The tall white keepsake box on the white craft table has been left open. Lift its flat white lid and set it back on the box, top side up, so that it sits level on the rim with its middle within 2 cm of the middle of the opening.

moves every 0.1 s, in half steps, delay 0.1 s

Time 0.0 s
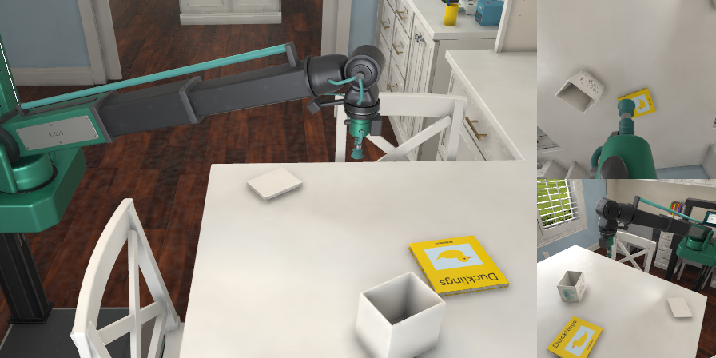C534 R545649495500600500500500600040e523608502

hold
R492508517500504500500
R480522540500508500500
R470534563500514500500
R462542577500518500500
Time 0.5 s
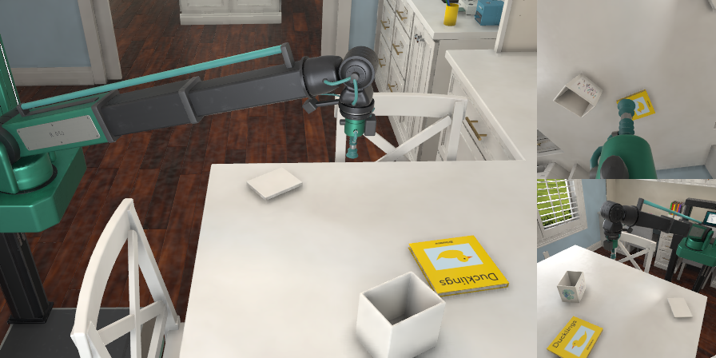C534 R543652500500600500504500600040e521610506

R459544583500518500500
R456546586500518500500
R457546584500520500500
R459548583500520500500
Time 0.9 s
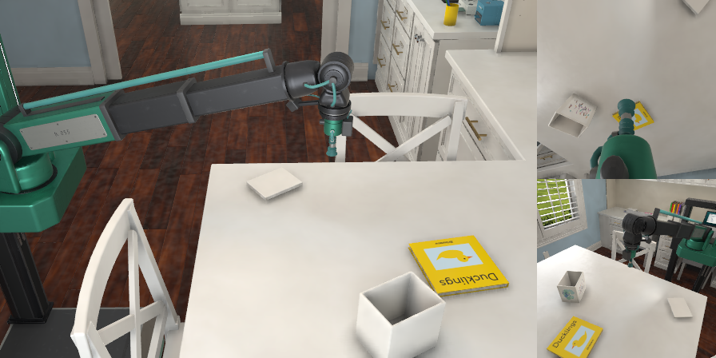C534 R534662518500600500518500598040e512619522

R461550583500518500500
R459550581502518500500
R459552581502520500500
R459554581500520500500
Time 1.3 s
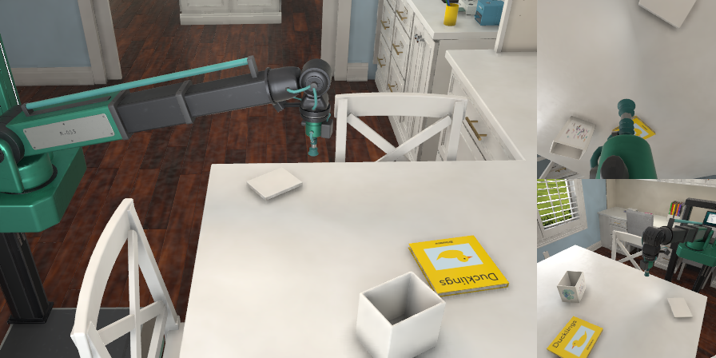C534 R524674539500600500534500594040e500632542

R462554579500518500500
R462554577500518500500
R463558575500518500500
R463560575500518500500
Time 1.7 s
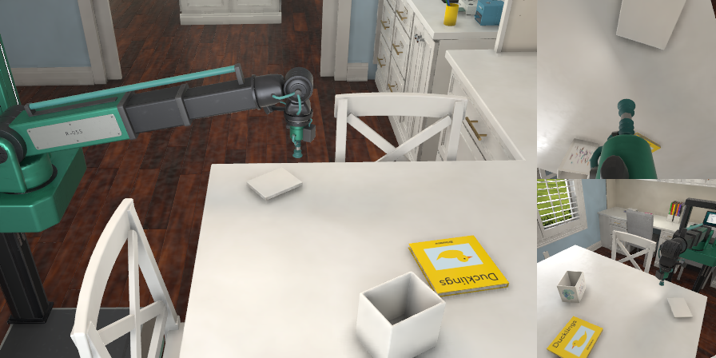C534 R515687556500600499547501588040e491643558

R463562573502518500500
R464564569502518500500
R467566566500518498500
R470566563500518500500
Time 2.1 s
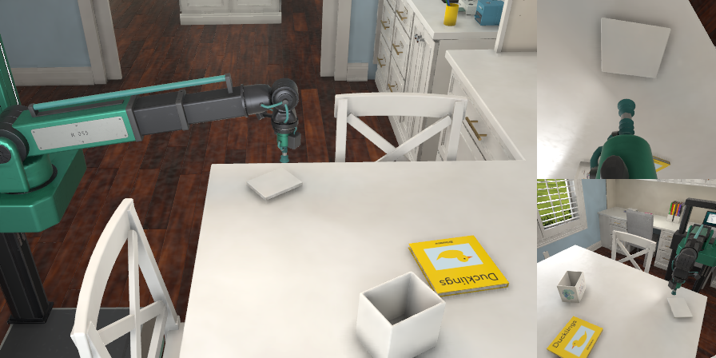C534 R508701572500600500559500581040e483656571

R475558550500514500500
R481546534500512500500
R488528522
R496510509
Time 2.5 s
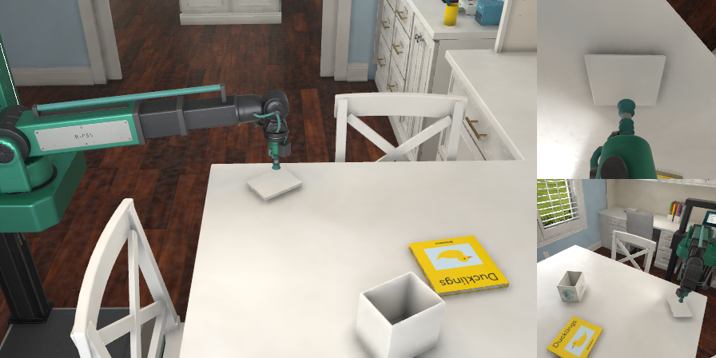C534 R503711580500600499566501575040e479664578

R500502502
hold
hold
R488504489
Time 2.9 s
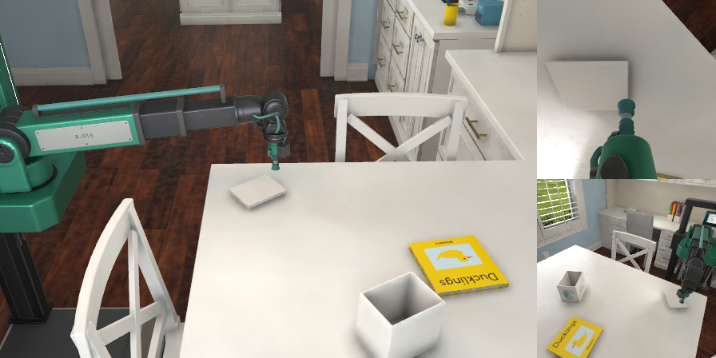C534 R503711580500600500566500575040e479665578

R467508473
R455510464
R457510465
R471508476
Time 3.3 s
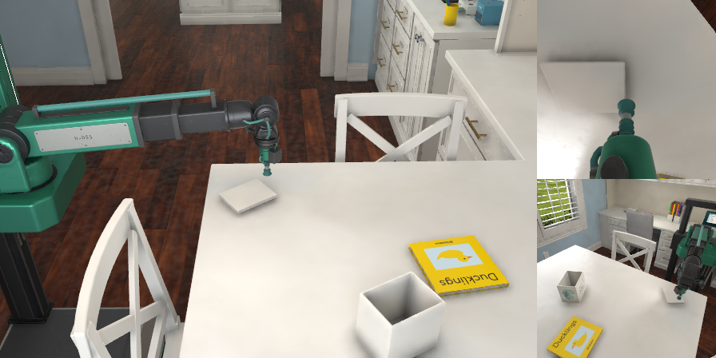C534 R495713574500600500566500575040e470666573

R488504491
hold
hold
R499500498500500500460
R481504487
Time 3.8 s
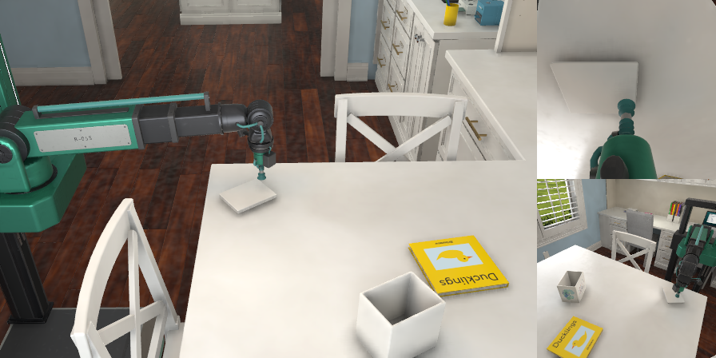C534 R494714572500600500566500575040e469667571

R465512475
R458520469
R464526472
R475530484
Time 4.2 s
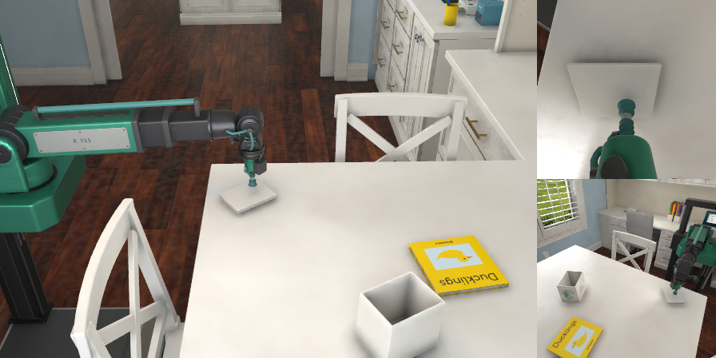C534 R486718567500600500566500575000e461670567

R488532491
R495526497
R500514498
R502496499
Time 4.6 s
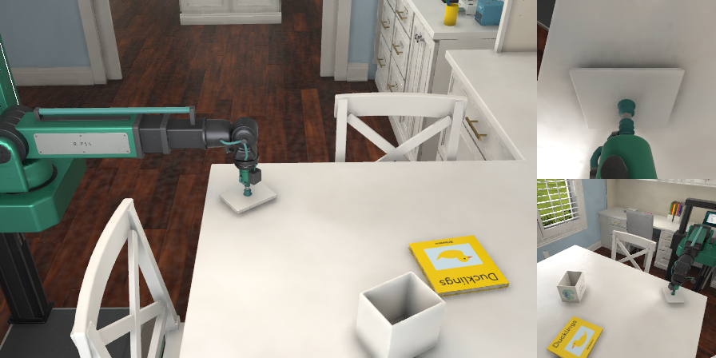C534 R484723566500600500566500575000e459674566

R506480493
R514462477500502500500
R524452461
R536450445500502500500
